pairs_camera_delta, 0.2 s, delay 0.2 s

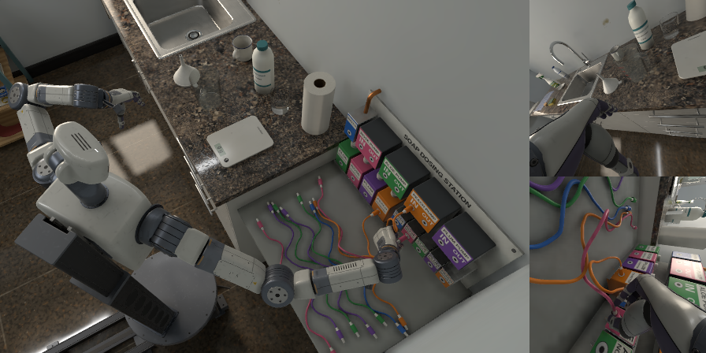R 441 219 1318, 76 8 65, -47 -63 62, 8, tips 15 31 124, 15 63 125, 7 44 74, -10 40 66, -21 39 61. L -481 -224 1424, 4 50 87, -47 78 -42, 96, tips 15 12 123, 21 -106 124, 4 -106 125, -13 -107 122, -28 -104 102. Base. Camera 1375, -4 -50 -87

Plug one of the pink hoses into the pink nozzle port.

R: position x=+0 y=+1 z=+1 rotation rx=+0.7 ry=+0.0 rz=-0.1 grip=-8 thumb thumb_x=+0 thumb_y=+4 thumb_z=+0 index index_x=+1 index_y=-7 index_z=+0 middle middle_x=+0 middle_y=+0 middle_z=+0 ring ring_x=+0 ring_y=+1 ring_z=+0 little little_x=+0 little_y=+0 little_z=-1 | L: position x=+0 y=+0 z=+0 | base forward=+0 left=+0 turn_left=+0.0
